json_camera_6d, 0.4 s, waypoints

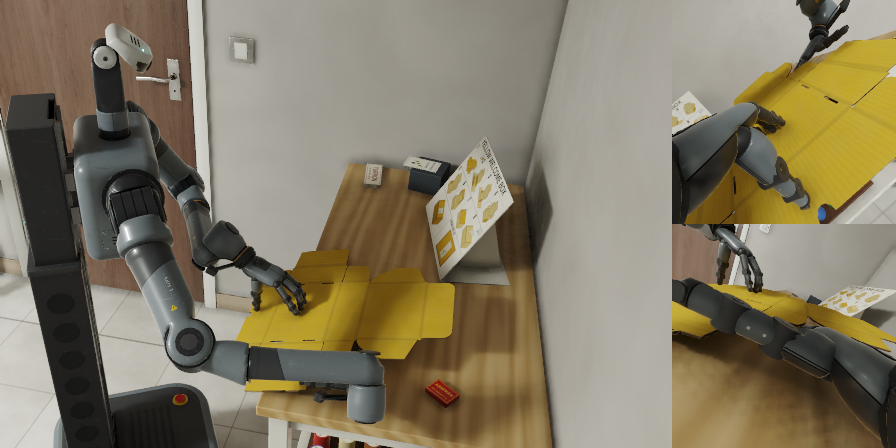R 25 380 1518, -20 61 77, 21 -74 64, 96, tips 124 3 33, 32 134 106, 6 153 102, -22 144 97. L -149 210 1699, 23 88 41, -90 3 43, 96, tips 17 13 122, 29 -106 123, 6 -108 125, -18 -107 121. Base. Camera 1870, 6 -85 -53
{"right": {"position": [0.025, 0.380, 1.518], "rotation": [-0.958, -0.287, -0.024, 0.205, -0.740, 0.640], "gripper": 0.096, "thumb": [0.124, 0.003, 0.033], "index": [0.032, 0.134, 0.106], "middle": [0.006, 0.153, 0.102], "ring": [-0.022, 0.144, 0.097]}, "left": {"position": [-0.149, 0.210, 1.699], "rotation": [-0.367, 0.468, -0.804, -0.903, 0.031, 0.429], "gripper": 0.096, "thumb": [0.017, 0.013, 0.122], "index": [0.029, -0.106, 0.123], "middle": [0.006, -0.108, 0.125], "ring": [-0.018, -0.107, 0.121]}, "base": [0.000, 0.000, 0.000]}

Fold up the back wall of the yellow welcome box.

{"right": {"position": [0.029, 0.372, 1.531], "rotation": [-0.958, -0.286, -0.023, 0.206, -0.742, 0.638], "gripper": 0.096, "thumb": [0.124, 0.000, 0.032], "index": [0.032, 0.133, 0.108], "middle": [0.006, 0.153, 0.101], "ring": [-0.022, 0.144, 0.097]}, "left": {"position": [-0.151, 0.213, 1.698], "rotation": [-0.329, 0.480, -0.813, -0.943, -0.203, 0.262], "gripper": 0.096, "thumb": [0.017, 0.013, 0.122], "index": [0.029, -0.106, 0.123], "middle": [0.006, -0.107, 0.125], "ring": [-0.018, -0.107, 0.121]}, "base": [0.000, 0.000, 0.000]}
